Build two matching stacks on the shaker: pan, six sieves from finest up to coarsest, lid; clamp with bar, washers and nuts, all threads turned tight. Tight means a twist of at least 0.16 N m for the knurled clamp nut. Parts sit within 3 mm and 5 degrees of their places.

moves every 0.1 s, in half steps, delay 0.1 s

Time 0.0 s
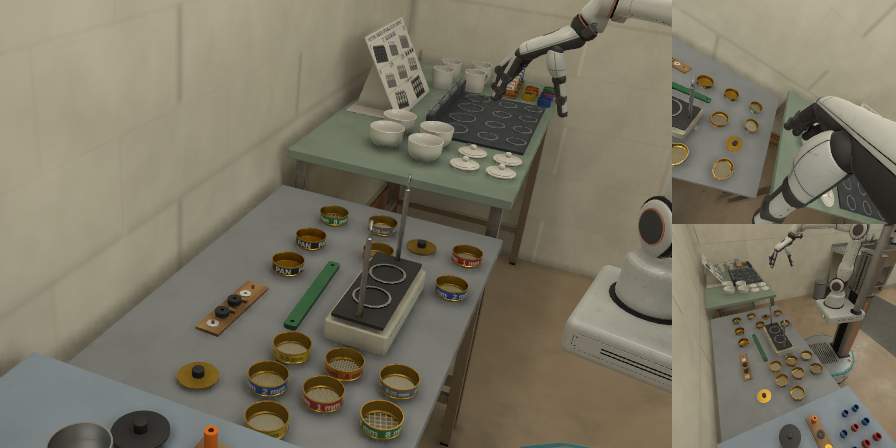C528 R627634684500600500415500553136t521485675i530648677m506649678r482650673l460647646e687572571

hold
B501504506
B504515521
B508528539
B510536550
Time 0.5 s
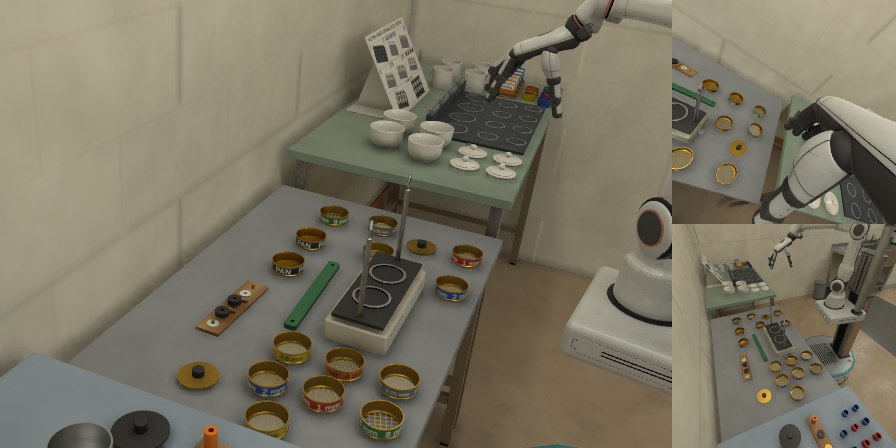C528 R620634678499600500413499549136t521484675i530648677m506649678r482650673l460647646e685571569

B510537552
B508530544
B505518527
hold
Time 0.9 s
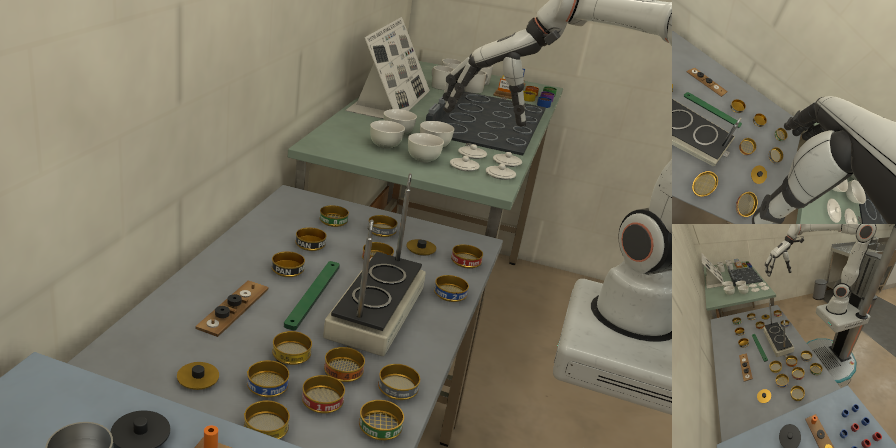C528 R594634655500600500407500536136t521484675i530648677m506649678r482650673l460647646e674572557

R506500506
hold
hold
hold
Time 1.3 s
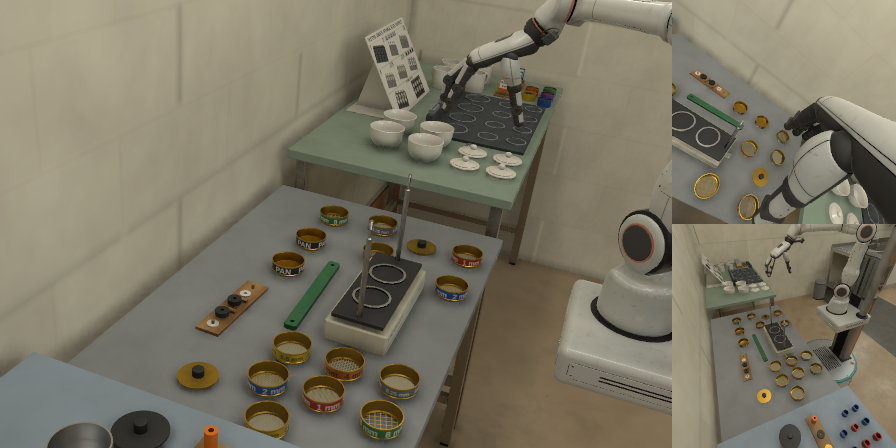C528 R594634655500600500407500536136t521484675i530648677m506649678r482650673l460647646e674572555

hold
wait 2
Ri501500500r500491501l500499501
Ri502500500m501500500r500454496l502475509
Ri503500500m503500500r502414462l507431500
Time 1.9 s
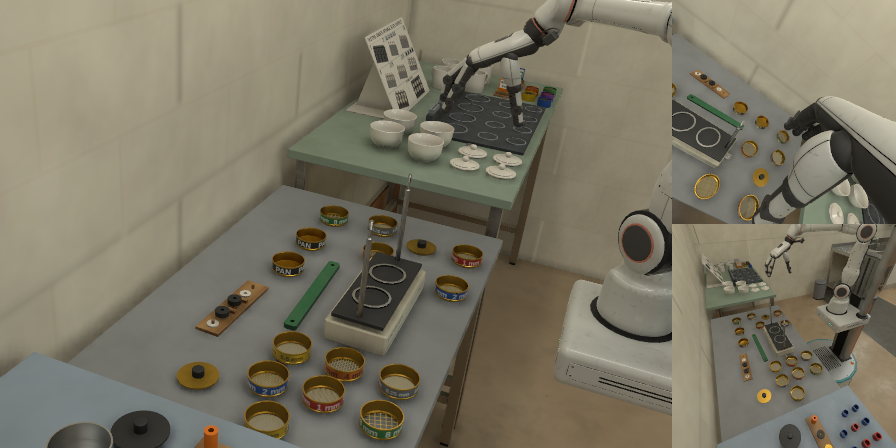C528 R594634655500600500407500536136t521485675i530648677m506649678r482644673l460646647e674572555

Rr503423433l510412463
Ri502500500r502459430l507438432
Rr501491459l503477445
Rr501499486l499502474
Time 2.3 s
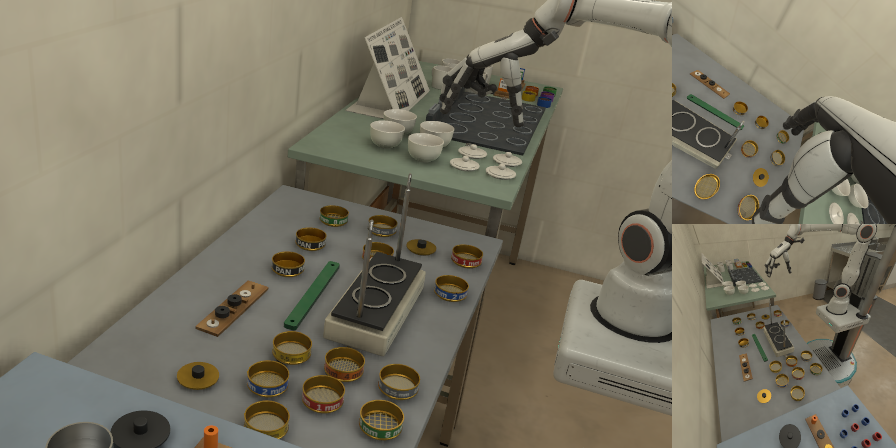C528 R594634655500600500407500536136t521484675i533648677m509649678r485558610l470555614e674572555

Rr501500497l500502494
R491508503t500505501i500492501m500495500r501500497l501501495
R473524509t500510501i500487501m500489500
R452544519t500512501i500486500m500488500
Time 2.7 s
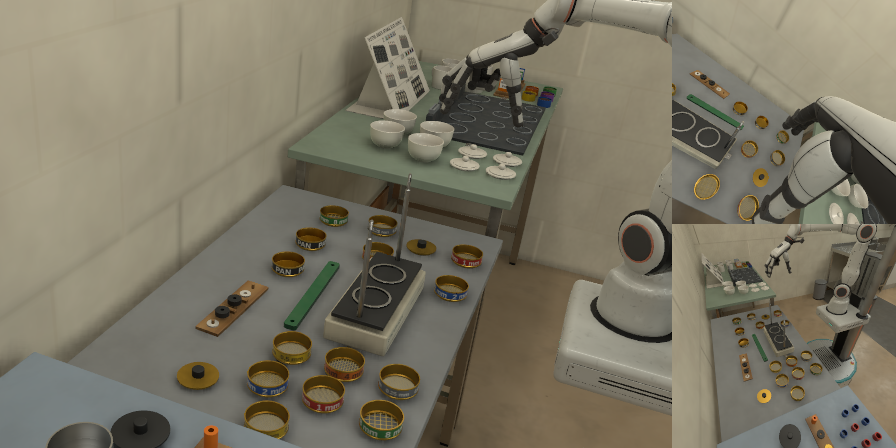C528 R593635655500600500407500536136t521485676i534646678m509648678r486557595l469556587e673571556

R433560526t500513500i500489500m500488500
R422572528501502501500t500512500i500490500m500488500
R416576528t500506500i500494500m500489500
R416576531501502501500t500506500i500496500m500495500
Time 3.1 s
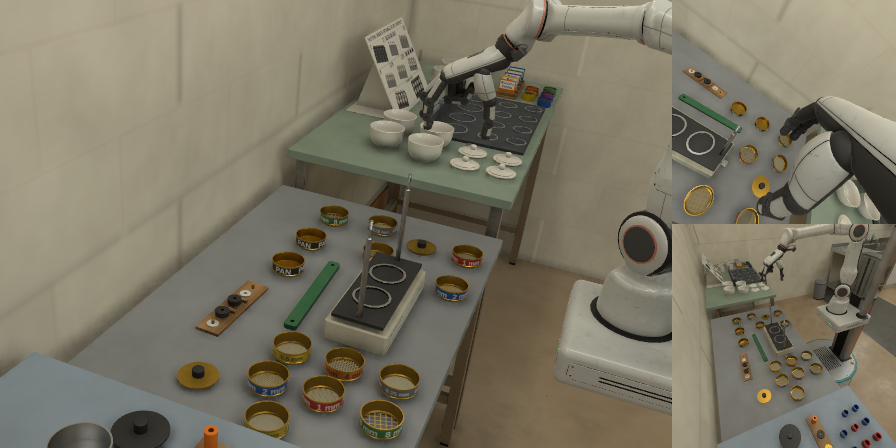C528 R578649661501600499407501537104t522503676i534627678m508630678r486557594l470555585e665571570

R415576533501504501500i500499500
R415576530503504503500t500514500i500494500m500496499r500501498l500500498
R416574528t500502500i500499500m500499500r499500500l501500500
R415574530503502503500t500499500i500501500l500500501
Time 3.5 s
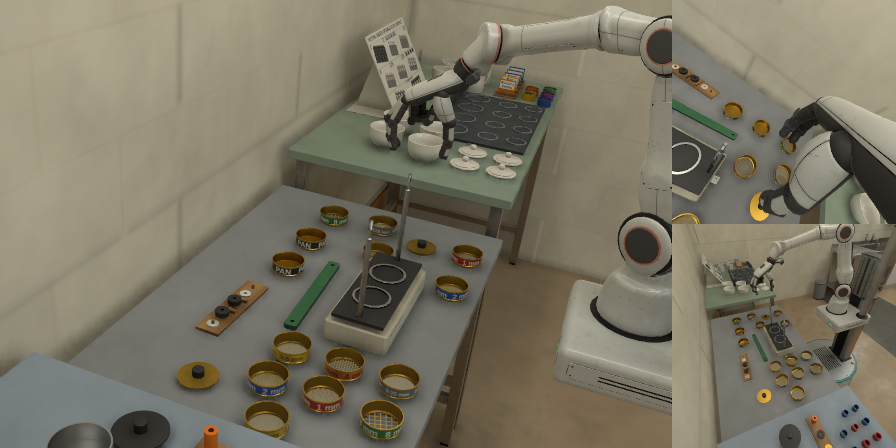C528 R559666667501600499408502538090t522512677i533623678m508625677r486557593l470556584e652575585

R413574531503504503500l500500501
R412576530r500500501
R415574530504504504500
R416574528t500499500
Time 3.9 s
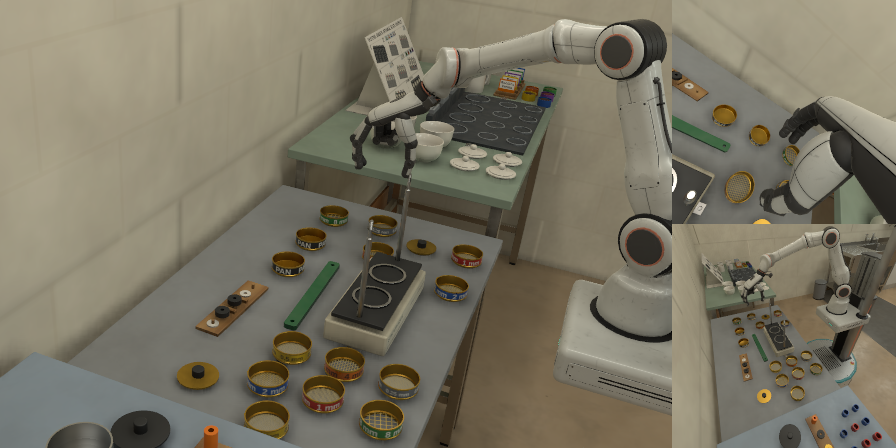C528 R542681673502600499408502540095t521509677i534625678m508626678r485557594l469555585e641581595

R416574528
R416578528501504504500
R422580526
R427584526
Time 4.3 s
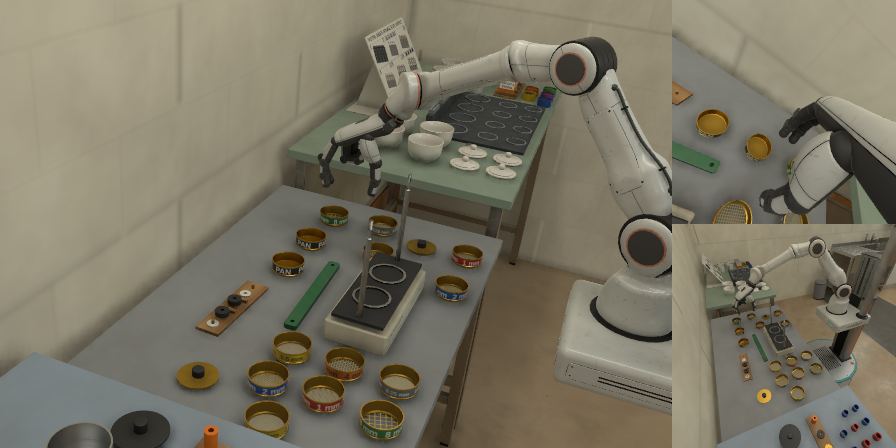C528 R522700680501600498409502542096t521508677i534625678m508626678r486557594l469555585e622598608

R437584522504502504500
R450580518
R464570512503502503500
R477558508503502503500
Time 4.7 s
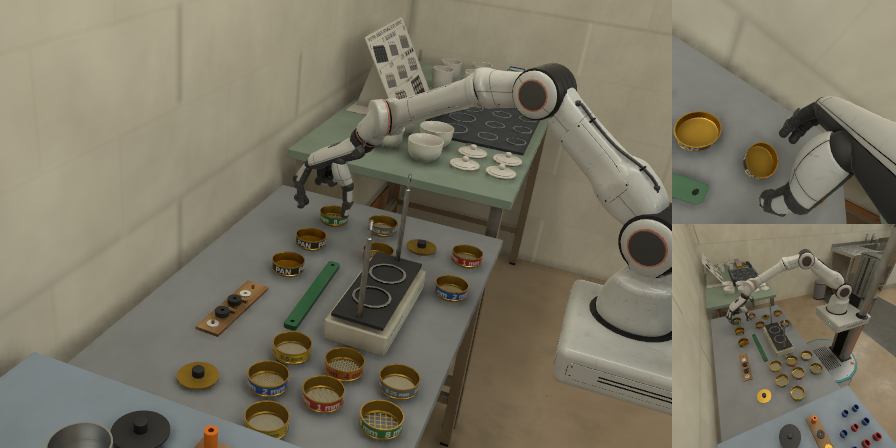C528 R510717684501600499410502543096t521508677i534625678m508626678r486557594l469555585e614610614

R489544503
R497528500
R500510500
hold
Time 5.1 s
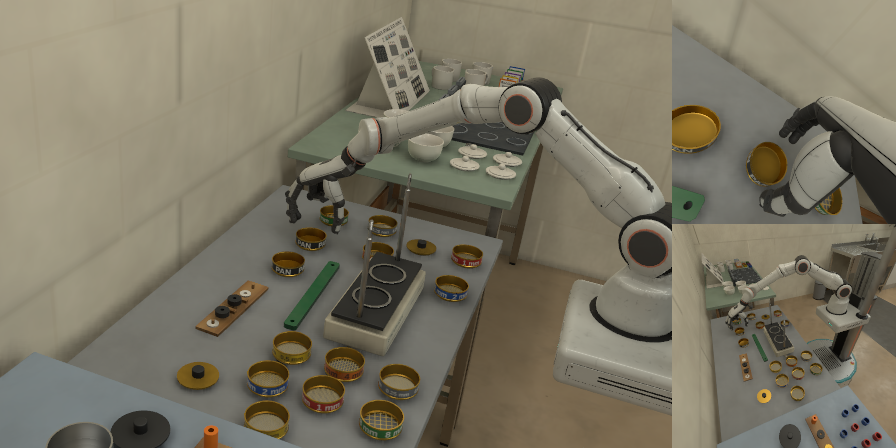C528 R507727686501600500410501544096t521508677i534625678m508626678r486557594l469555585e610617616

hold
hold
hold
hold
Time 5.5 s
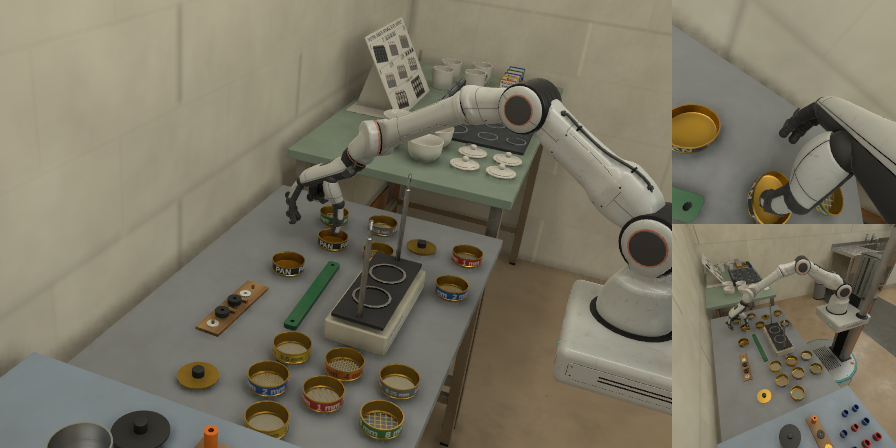C528 R507728686500600500410500544096t521508677i534625678m508626678r486557594l469555585e610617616

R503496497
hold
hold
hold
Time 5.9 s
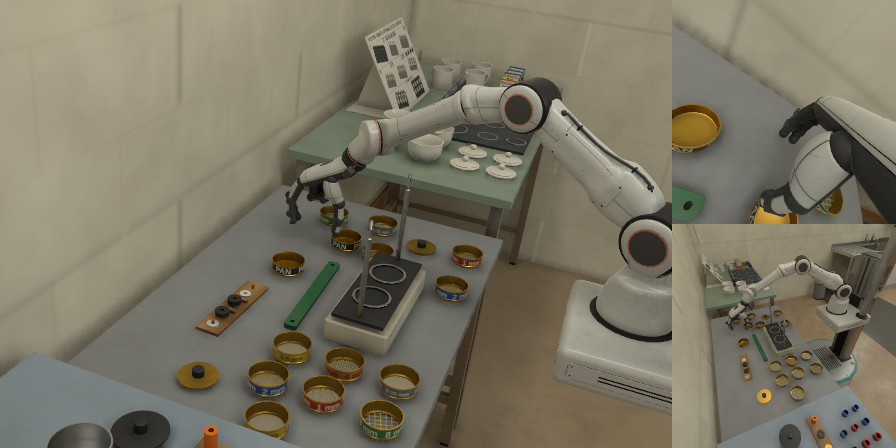C528 R507727685500600500410500544096t521508677i534625678m508626678r486557594l469555585e610617616

R508472500500490500500
R518450502500480500500
R540442503499470501500
R559452504497462500500
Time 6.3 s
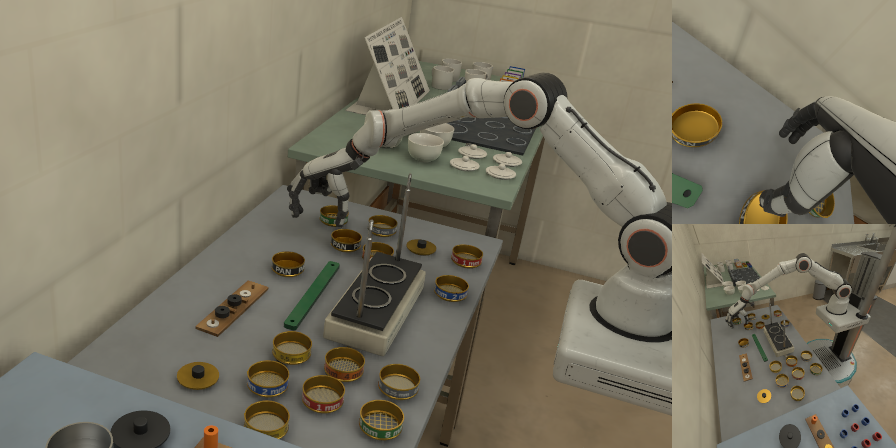C528 R510721686500600501406500534096t521508677i534625678m508626678r486557594l469555585e612614616

R569472508499456501500
R576500507497454500500
R569528505497458500500
R549544502497466500500
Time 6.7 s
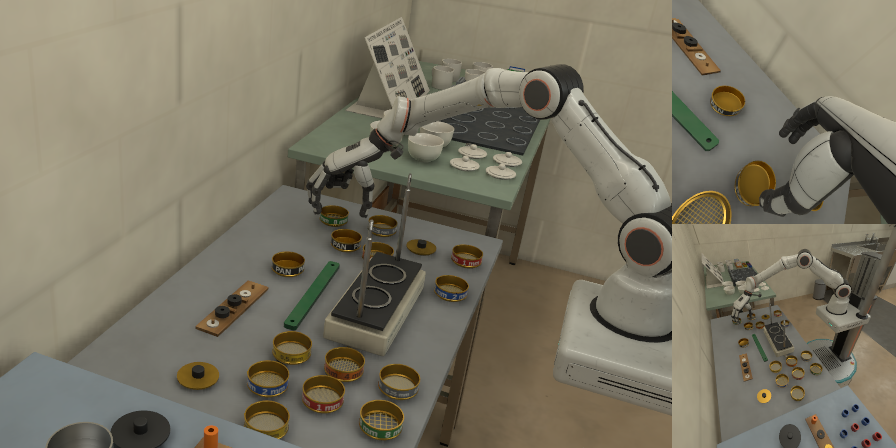C528 R526719687499600501400499499096t521508677i534625678m508626678r486557594l469555585e621611621

R531546500499474499500
R517538500499482499500
R508522500
R504508499499498499500
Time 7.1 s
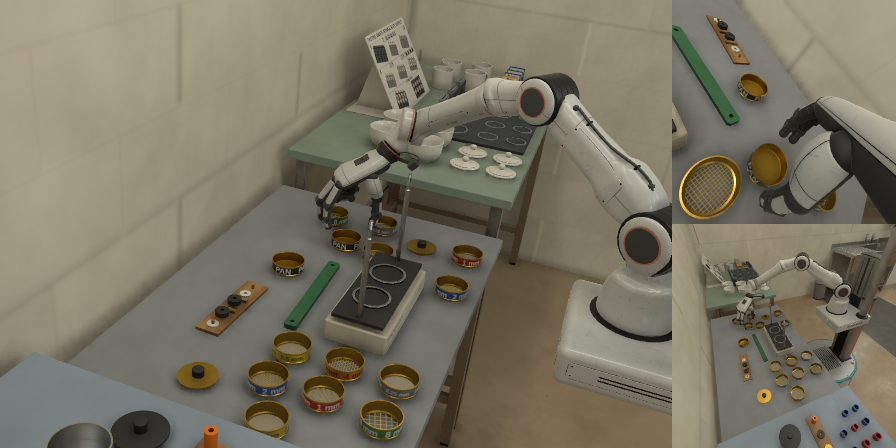C528 R530727688500600501401500485096t521508677i534625678m508626678r486557594l469555585e621616625

R501498499
hold
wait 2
R499500496
R496502493
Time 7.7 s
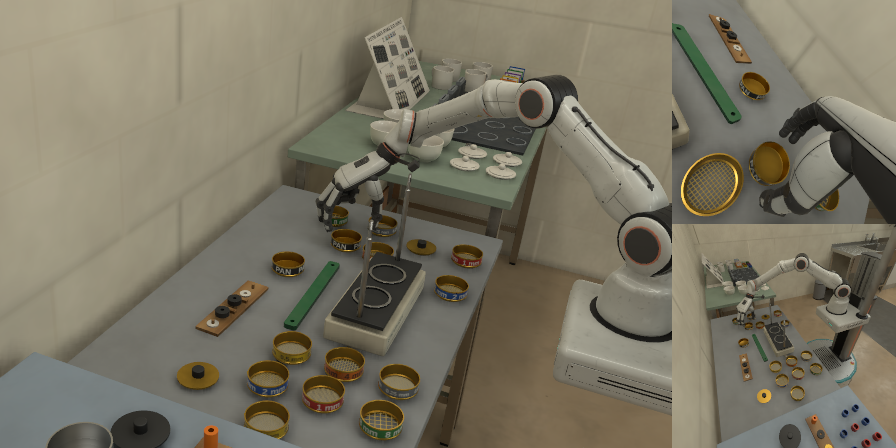C528 R530727688500600500401500485096t521508677i534625678m508626678r486557594l469555585e621617626

R493510493
R494514494
R499510496
hold
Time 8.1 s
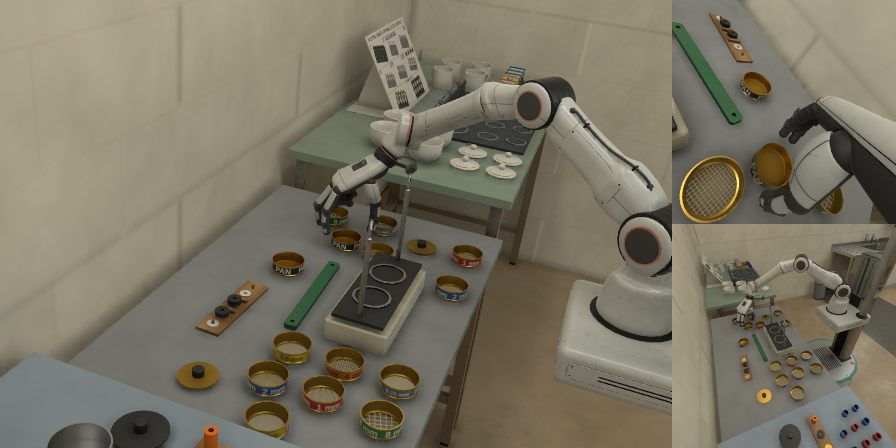C528 R529730687501600500401501485096t521508677i534625678m508626678r486557594l469555585e619618626

hold
hold
R501508501t500503500i500497500m500497500
R501520501t500509500i500492500m500492500
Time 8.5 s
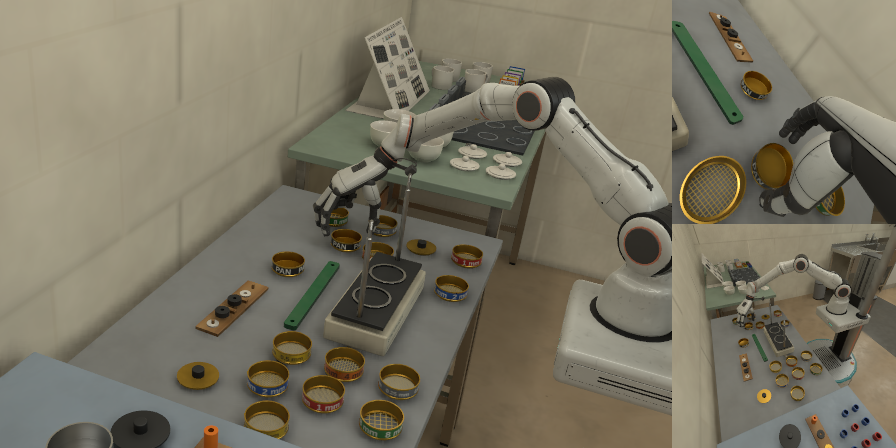C528 R529730687500600500401500485096t521508677i534625678m508626678r486557594l469555585e619618626

R503526500t500512500i500488500m500488500
R501524499t500512500i500488500m501488500
R501516499t500502500i500499500m500499500r500500499
R501508499t500507500i500498500m500498500r500501497l501500497
